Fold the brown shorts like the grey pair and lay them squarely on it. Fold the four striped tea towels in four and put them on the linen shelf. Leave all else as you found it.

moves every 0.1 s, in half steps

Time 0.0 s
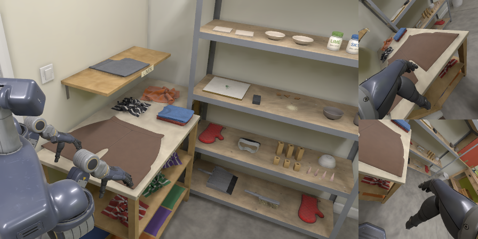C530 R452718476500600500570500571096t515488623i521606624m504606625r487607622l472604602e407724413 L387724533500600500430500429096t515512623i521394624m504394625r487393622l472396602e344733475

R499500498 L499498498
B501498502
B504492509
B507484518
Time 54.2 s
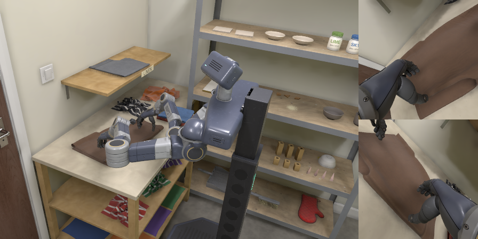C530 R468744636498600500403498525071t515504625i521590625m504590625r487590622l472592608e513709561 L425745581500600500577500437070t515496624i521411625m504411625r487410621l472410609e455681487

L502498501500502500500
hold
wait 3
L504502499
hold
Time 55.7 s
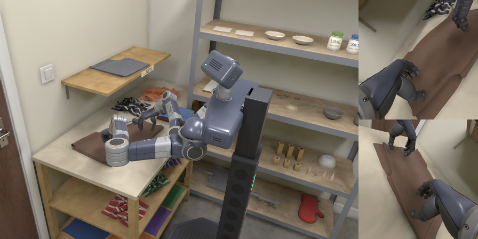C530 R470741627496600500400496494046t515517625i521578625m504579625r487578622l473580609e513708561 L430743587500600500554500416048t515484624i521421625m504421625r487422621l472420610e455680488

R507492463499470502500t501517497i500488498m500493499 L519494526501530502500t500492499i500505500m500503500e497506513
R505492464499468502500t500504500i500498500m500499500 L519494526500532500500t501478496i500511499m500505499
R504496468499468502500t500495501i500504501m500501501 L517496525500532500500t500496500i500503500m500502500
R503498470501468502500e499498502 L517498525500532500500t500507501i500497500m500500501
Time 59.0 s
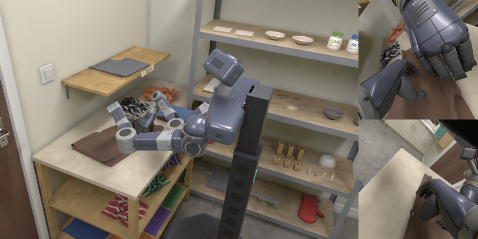C530 R472743611495599491448490415045t515517625i521576625m504577625r487578622l473579609e514701569 L446745621499600498463498407045t515483624i521423625m504423626r487423621l472420610e459691525

B500445499
L502498499499500502500 B501440500
B501438500
L501498498500500500500 B501440500
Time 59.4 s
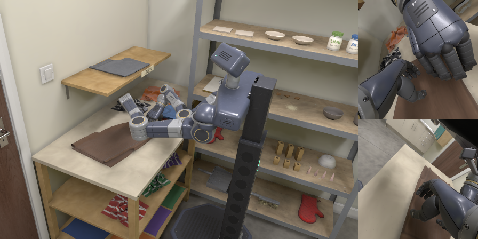C530 R482743636494599491448489415045t515517625i521576625m504577625r487578622l473579609e524701593 L456745646498600497463496407045t515483624i521423625m504423626r487423621l472420610e469691549

B501444500
B501451500
B500461499
B500472499
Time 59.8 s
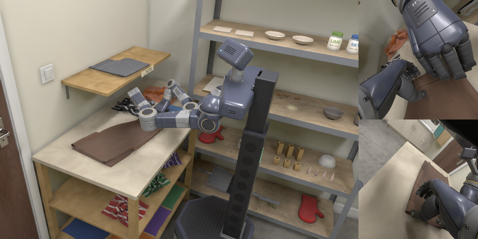C530 R490743655494599491447489416045t515517625i521576625m504577625r487578622l473579609e532701614 L464745666499600496462496407045t515483624i521423625m504423626r487423621l472420610e478691569

B500484500
hold
hold
hold
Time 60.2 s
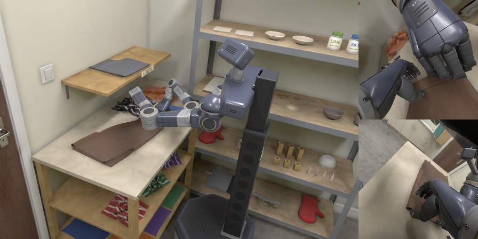C530 R491743656494599491448490415045t515517625i521576625m504577625r487578622l473579609e534701617 L465745667499600497462497407045t515483624i521423625m504423626r487423621l472420610e479691573

hold
hold
R495502505 L498500509498502501500
R487508507498498501500e487486512 L489502513496504501500
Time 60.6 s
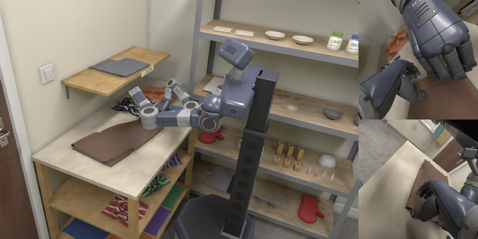C530 R490743657494599491448489415045t515517625i521576625m504577625r487578622l473579609e533701618 L464745668499600496461496408045t515483624i521423625m504423626r487423621l472420610e479691574

R480514509497498503500e480476518 L484506519495506503500
R476516510497498503500e483486521 L481510523493506504500
R480520509497496503500e488502524 L485514521493506504500
R486524508497496503500e491508521 L491516515493508504500
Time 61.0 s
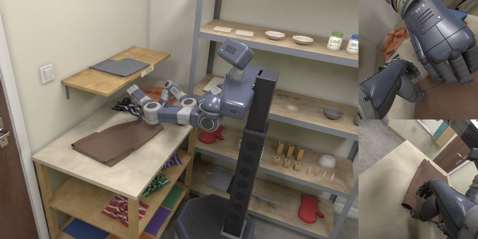C530 R485748659493599488450486414045t515517625i521576625m504577625r487578622l473579609e530699622 L460748672496600491457490410045t515483624i521423625m504423626r487423621l472420610e482690585

R493526504497498503500 L498520507495506503500
R499526502 L501522502497504503500
R500522500 L502522499
R501518498 L502518499
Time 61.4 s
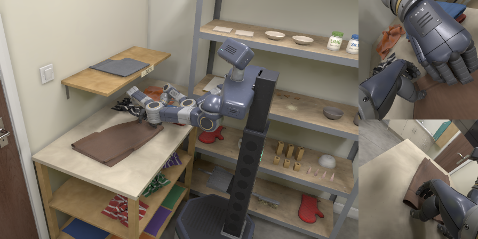C530 R484753660492599487451484414045t515517625i521576625m504577625r487578622l473579609e530701624 L459753673494599489455487412045t515483624i521423625m504423626r487423621l472420610e484691590

L502508499
R502502499
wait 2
R502498499
hold
R501498498
R501498496 L503498497
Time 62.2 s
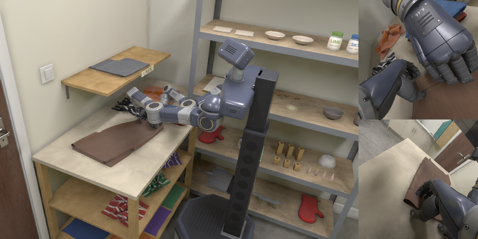C530 R484754660492599487451485414045t515517625i521576625m504577625r487578622l473579609e530702624 L459754673494599489455487412045t515483624i521423625m504423626r487423621l472420610e484692590

hold
R502498499
hold
hold
R502502499 L502502499
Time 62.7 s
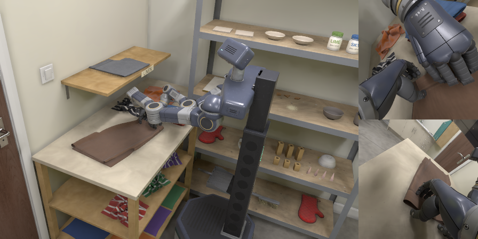C530 R484754659492599487451485414045t515517625i521576625m504577625r487578622l473579609e530702624 L459754673494599489455487412045t515483624i521423625m504423626r487423621l472420610e484692590

R502506499 L502506499
R502508499 L504508499
R502510499 L503508497
Lm500499500
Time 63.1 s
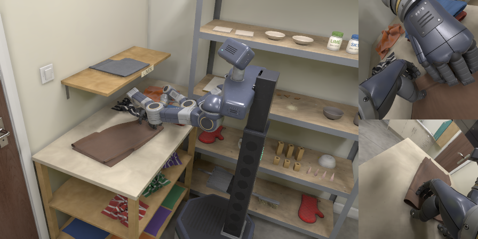C530 R484754659492599487451485414044t515517624i521576625m504577625r487578622l473579609e530703624 L460755673494599490455488411045t515484624i520423625m504424625r487423621l472420610e485692590

L501508498i501500501
Rt500499500
hold
Li501499501
R499506498503500497500 L501506496502500499500
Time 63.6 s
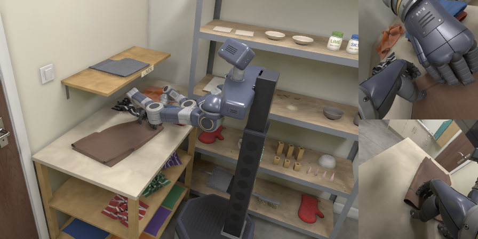C530 R484755659492599487451485414044t515517624i521577625m504577625r487578622l473579609e530703624 L459755673495599490455489411045t515484624i521424625m504423625r487423621l472420610e485693590

R499504498509500496500 L501504496505500497500i500498500
Rt500498501 Lt500499500
R502502499502500499500
L503502497i500498500
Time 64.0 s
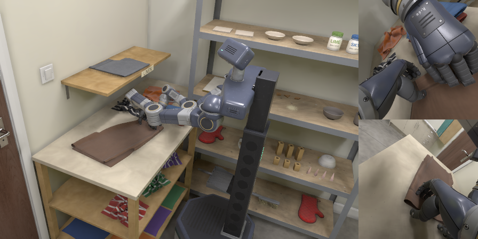C530 R484755659495600492450490414044t515517625i521576625m504577625r487578622l473579609e531703622 L459755673496600493455492411045t515483624i521424625m504423625r487423621l472420610e484694589

hold
hold
R501502498498500501500t500504500i500497500m500496500r500495500l500496500 L501502496t500496500i500503500m500504500r500504500l500503500
R501502496t500505500i500496500m500495500l500495500 L500502494497502503500t500495500i500505500m500505500r500505500l500509500
R498504494496500501500i500496500m500495500r500494500l500495500 L500502494t500495500i500505500m500505500r500505500l500504500
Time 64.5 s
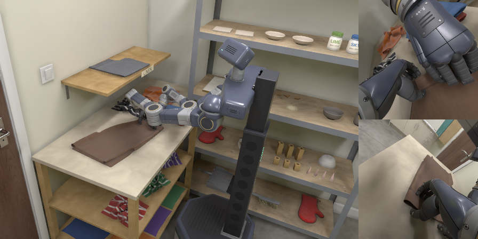C530 R484755659495599491450490414040t515519625i521574625m504574625r487574622l472576609e531703622 L459755672496600492455491411041t515481625i521424625m504426625r487426621l472424610e484693588

R498504494t500506499i500496500m500495500r500495500l500495500 L500502492496500501500t500495500i500505500m500505500r500505500l500504500
R498504494496500501500t500506499i500496500m500496500l500496500 L500502492496500501500t500495500i500505500m500504500r500504500l500502500
R498504492t500501499i500501500m500499500r500496500l500495500 L498502492497500503500t500496500i500502500m500501500r500505500l500505500
R501502496499500502500t501513497i500494499m500497499r500496500l500496500 Lt501483496i500509498m500504499r500505500l500506500
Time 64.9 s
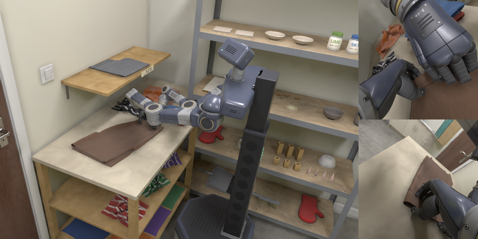C530 R483755658494599489450488414032t515523624i521570625m504569625r487569622l472571609e531703622 L459755671495599490455489411031t515476625i521429625m504431625r487431621l472429610e484693588

R501502498t502525493i500488497m500494498e497494503 Lt503472491i500515496m500508497r500505500l500505500
Rt503531490i500484496m500492498l500498500 Lt502477493i500513497m500508498r500504500l500504500
Rt502520493m500493498r500497500l500497500 Lt501491497i500506499r500504500l500504500
Rt500505499i500495499m500495499r500496500l500495500 Lt500504502i500501501m500502501r500504500l500504500
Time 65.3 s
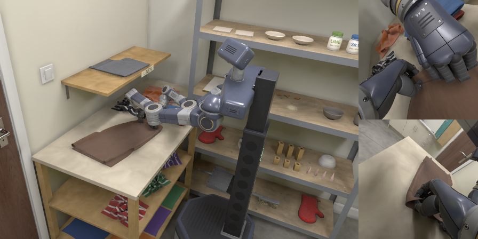C530 R483755657493599489451487414001t517546618i521561623m504563623r487565622l472567609e531702622 L458755671494599490455488411003t516456619i521439623m504437624r487436622l472434610e484693588

Rt499496502i500498500m500498500r500495500l500495500 Lt499506503i500500501r500504500l500504500
Rt499495503m500499501 Lt499506503
Rt499494503i500499501r500497500l500497500 Lt499506502r500503500l500503500
Rt499494503i500501501m500500501r500497500 Lt499505502m500501500r500503500
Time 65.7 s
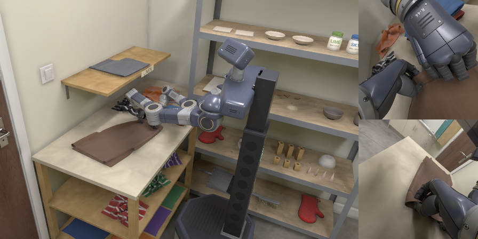C530 R483755658493599489451487414004t516541621i521560624m504561624r487561622l472562609e531702622 L459755671494599490455488412007t516460622i521439624m504438625r487440622l472439610e484693588

Rt499495502l500498500 Lt499506502
Rt500495502m500500501r500497499l500498500 Li500499501
Ri500501501 Lt500505502r500502500l501501500
Rt500497501 L501502498
Ri500501501r500499500l501499500
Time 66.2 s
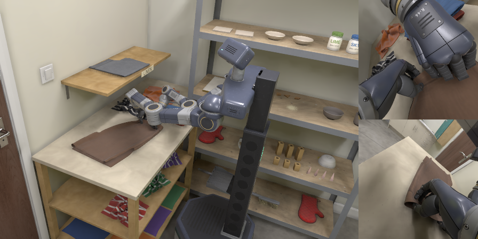C530 R483755658493599489451487414011t515534624i521560625m504561625r487557621l472559609e531702622 L459755671494599490455488412010t516463623i521438625m504438625r487442622l473441610e484693588

Rt500499500r500499500 Li500501500m500501501r500502500l500501500
R501502498t501510497i500496499m500497500l500499500 Lt500494498i500506498m500504499
R501502496t502522491i499489496m500493498 L500502494t502481493i499513496m500507498
Rt504532484i499483493m500490496 Lt504470485i499519493m500511496l500501500
Rt504526486i499484493r500499500l500499500 Lt504473486i499516493r500502499
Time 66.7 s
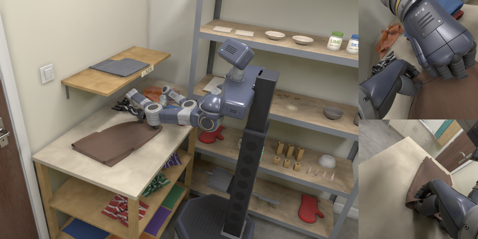C530 R483755657493599489451487414000t516544620i520558624m504557624r487557621l472558609e531702622 L458755670494599490455488412000t516457621i521442624m504442624r487443622l473442610e484693588

R502502499t504524487m500493497 Lt504475486i499517493m501509496l500502500
Ri500483493r500498500l500498500 Lt504475486i499518493m501509496r500503500l500502500
Rt504524487i500482493m501493497 Lt504474486l500502500
R501496496502500501500r500498500l500498500 L499496496502500501500i499519492l500502500
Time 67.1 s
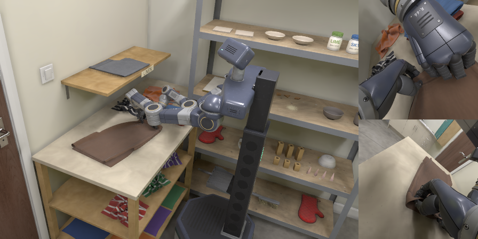C530 R483755657493599489451487414000t516546620i522558625m504555623r487555621l472557609e531702622 L459755670494599490455488412000t516456621i521442625m504444624r487446622l472444610e484693588

R500488492506500507500m501492497r500498500 L500486492508500506500m501509497r501502499
R498476484512500513500t503524487i498481492l501498500 L498474486514500513500t503473486i499520492l500502500
R498464476517500518500r500498500 L497462480519500518500e479490427
R497458472519500518500m500492497 L498454476521502517500t504473485m500509496r500501500
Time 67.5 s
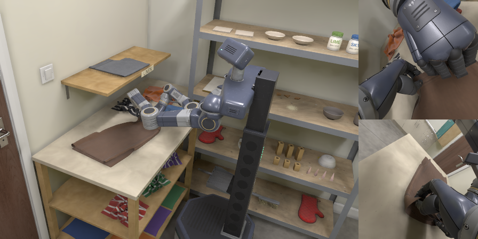C530 R481749654482598499452490413000t515547620i520558625m504555624r487553622l473555609e535701615 L457749668484599501455494411000t518454621i525442625m505445625r488447621l472446610e480692576

R492458471516502514500i500480492l500499500 L497456472521502515500t502474485i496521491m500510495r500502500l500501500
R489462472516502512500e529486459 L491460473518502514500t502474485l500501500
R488464470516502512500t504524486m501491496r500499500 L488464470517504510500r500502500
R489464468514502513500t503525486r500498500l500499500 L486464469517504510500i489517493l500501500
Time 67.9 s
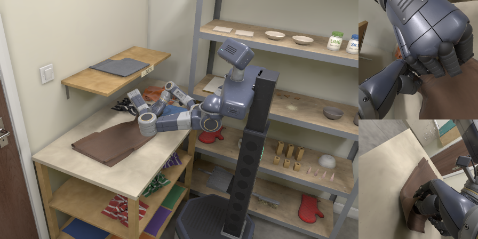C530 R478740648473596511451496413000t517547621i524557625m504554624r487553622l472554609e542699606 L455740661475596515454502411000t518452621i530445625m504446624r488449621l472447610e478692561

R489464468514502513500 L485466467516502512500
R489464468513502509500i495481492 L483466467515502510500e504502451
R489466466512502505500m500491496l500499500 L484466469514504507500i499524489
R487468466510502506500i496480491 L484468469511504503500
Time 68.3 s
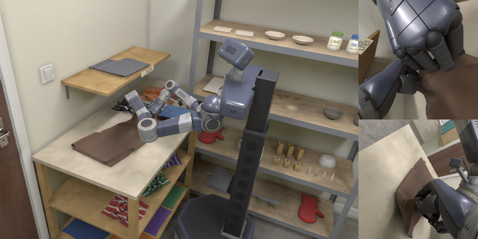C530 R474733641467592521450502414000t515548620i518558626m504554624r487551622l472553609e549698599 L451733654469591526451509413000t517451620i517439626m504446624r488450621l472448610e479693550

R485468467509502504500i501478491m501491496 L484470469509502502500
R485468467509504504500t505525486e518486483 L483470467509502504500m501510496
R486468464509504504500 L483470467509504504500
R489472468507502502500m501491496r500498500l500499500 L486474471509504502500
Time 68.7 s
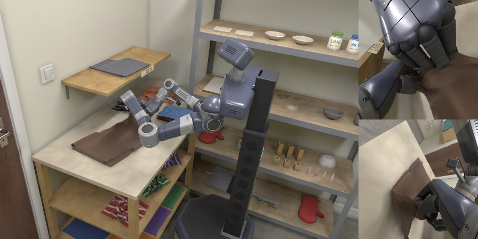C530 R470726633465590528447506415000t514548621i516558626m503554625r487551622l472552609e554696595 L447726647468589534449514415000t517451620i517439626m504446625r488450621l472448610e481695542

R491480475505500503500m501490495 L490480478506502500500
R495488487504500501500i504477490 L493488487504502501500
Rt506526485
hold
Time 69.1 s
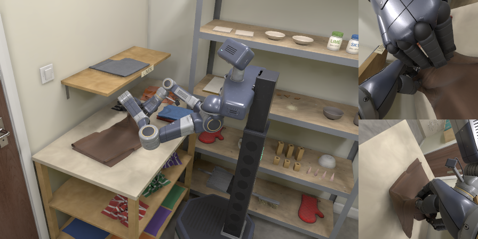C530 R469724631465589530447508415000t515548621i518559626m503554625r487551622l472551609e555696595 L445724645468587536448516416000t517451620i517439626m504447625r488450621l472448610e482696540

hold
R504500499r501498499
hold
hold
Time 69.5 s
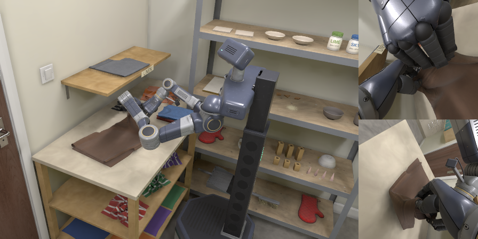C530 R469724631465589530447508415000t515549621i518559626m503554625r487550622l472551609e555696595 L445724645468588536448516416000t517451620i517439626m504447625r488450621l472448610e482696540

hold
hold
hold
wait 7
B500503500
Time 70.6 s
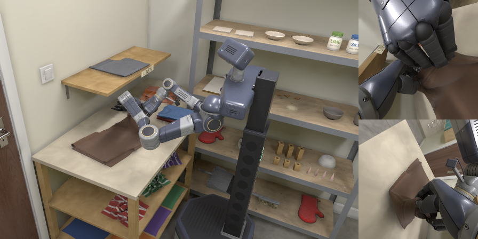C530 R469724631465589530447508415000t515549621i518559626m503554625r487550622l472551609e555696595 L445724645468588536448516416000t517451620i517439626m504447625r488450621l472448610e482696540

B500511500
B501521500
B501531500
R500498492500500500500 B501540500
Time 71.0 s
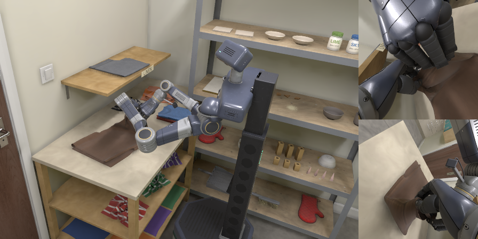C530 R465724622465589530447508415000t515549621i518559626m503554625r487550622l472551609e551696587 L441724636468588536448516416000t517451620i517439626m504447625r488450621l472448610e478696532

B502547499
B502553499
B502557499
B502559499
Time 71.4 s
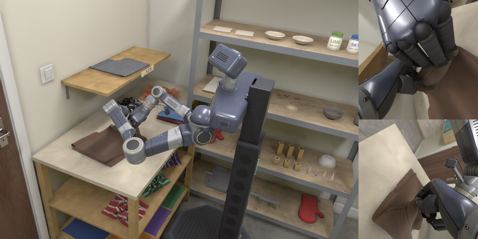C530 R454724600465589530447508416000t515549621i518559626m503554625r487550622l472551609e541696566 L431724614468588536448516416000t517451620i517439626m504447625r488450621l472448610e468696512

B502559499
B502558500
B502556500
B501551499
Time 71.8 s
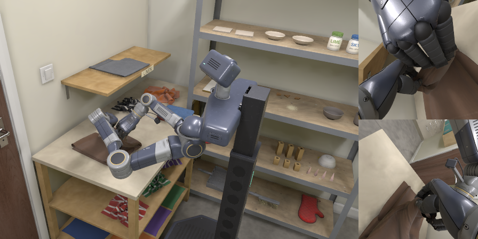C530 R443724577465589530447508416000t515549621i518559626m503554625r487550622l472551609e530696543 L420724591469588537447516416000t517451620i517439626m504447625r488450621l472448610e457696488

B501544499
B501537500
B501528500
B501518500
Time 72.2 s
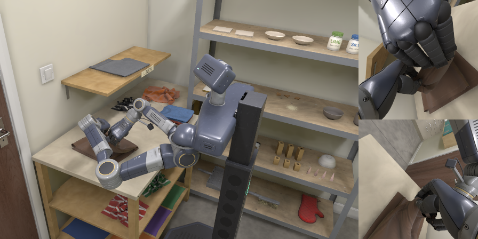C530 R437724563465589530447508416000t515549621i518559626m503554625r487550622l472551609e523696528 L414724577469588537447516417000t517451620i517439626m504447625r488450621l472448610e450696474

B501508500
hold
hold
hold
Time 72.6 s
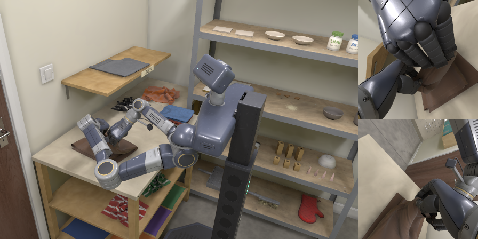C530 R437724563465589530447507416000t515549621i518559626m503554625r487550622l472551609e522696526 L414724577468588536447516417000t517451620i517439626m504447625r488450621l472448610e449696472

hold
hold
hold
hold
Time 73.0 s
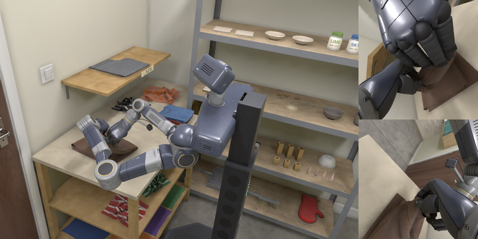C530 R437724563465589530447508416000t515549621i518559626m503554625r487550622l472551609e522696526 L413724577469588537447516417000t517451620i517439626m504447625r488450621l472448610e449696472

hold
R499504498501500498500 L499504498499500498500
R494512491503502495500 L494512491501500496500
R488520487504504491500 L488520487500500494500
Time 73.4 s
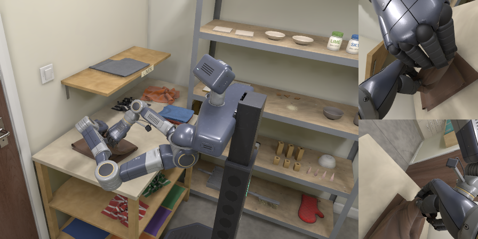C530 R435726561468589532446510416000t515549621i518559626m503554625r488550622l472551609e522696526 L412726575471588537448517417000t517451620i517439626m504447625r488450621l472448610e449697472

R485526483503504489500 L486526485500500492500
R485528483503504489500 L483528484500500492500
R485528483505504488500 L483528484500500492500
R485526481505504488500 L485526483500500492500
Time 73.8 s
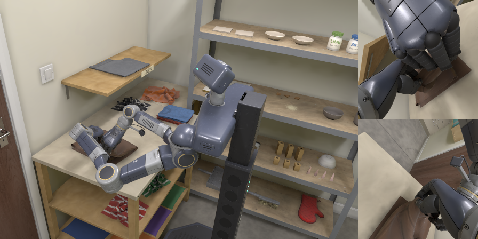C530 R432733558478591536445519419000t515549621i518559626m503554625r488550622l472551609e520697528 L408733571477590537449521417000t517451620i517439626m504447625r488450621l472448610e450701472

R487526481505504488500 L485528483500502492500
R487526483506504490500e486494508 L485528483501502489500
R485526483504502491500e484496510 L485528483501500489500
R485526481503502489500 L485528481501500489500
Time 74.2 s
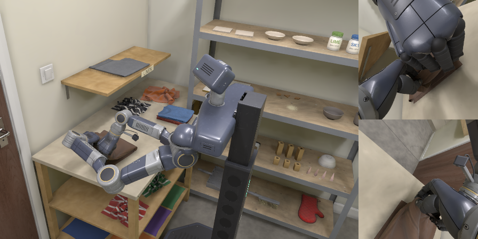C530 R428739554487591539445526421000t515549621i518559626m503554625r488549622l472551609e517697530 L405739567484591538450526417000t517451620i517439626m504447625r488450621l472448610e451704474

R487528481505504488500 L485526481503502489500
R487526481505504488500 L485528483504502491500l500501500
R487526481503502489500 L487528483504500491500
R487526481503502489500 L487528481503500489500
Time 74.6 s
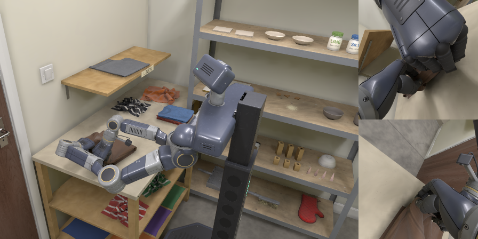C530 R425745550497590543446535423000t515549621i518559626m503554625r488549622l472551609e513698534 L401746563492591541452533419000t518451620i517439626m504447625r488450621l472448610e451706477

R489526480503502489500 L487526481503502489500
R492520484504502491500 L490522484502502491500
R495512489502502493500 L493514489500500494500
R498504494
